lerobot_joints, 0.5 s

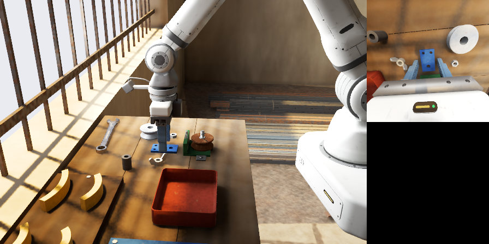R joints 10 26 115 0 38 1, 526 -83 23, 1 0 -100, -19 -98 0, 49. Torso joints 341. Camera 551 766 456, -8 -91 -41, -100 9 -1
{"j1.pos": 10.1, "j2.pos": 26.5, "j3.pos": 115.0, "j4.pos": 0.1, "j5.pos": 38.2, "j6.pos": 0.9, "grip.pos": 45, "t1.pos": 341.4}

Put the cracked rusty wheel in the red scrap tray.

{"j1.pos": 10.6, "j2.pos": 15.8, "j3.pos": 119.6, "j4.pos": 0.1, "j5.pos": 44.2, "j6.pos": 0.4, "grip.pos": 64, "t1.pos": 341.3}
